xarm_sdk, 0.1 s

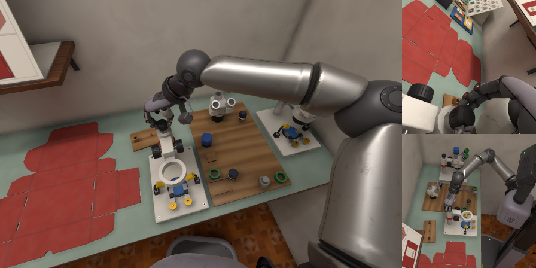R 412 140 223, 0 0 -100, 9 100 0, 20, tips 5 22 104, 21 52 105, 6 57 105, -8 35 47. Base. Camera 123 5 589, 59 5 -81, 8 -100 0
arm.set_servo_cartesian([411.5, 140.0, 222.6, 179.8, -0.2, 174.7])
arm.set_gripper_position(210)
arm.move_thumb(5.1, 22.2, 103.6)
arm.move_index(20.7, 52.4, 104.8)
arm.move_middle(5.8, 56.9, 105.1)
arm.move_ring(-8.2, 35.3, 47.4)
base.move(0.0, 0.0, 0.0)

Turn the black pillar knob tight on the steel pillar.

arm.set_servo_cartesian([413.4, 140.7, 223.6, 179.9, -0.1, 173.0])
arm.set_gripper_position(49)
arm.move_thumb(22.6, 53.7, 90.1)
arm.move_index(17.6, 39.7, 99.8)
arm.move_middle(4.6, 41.0, 98.1)
arm.move_ring(-8.2, 35.7, 47.0)
base.move(0.2, -0.1, 0.0)
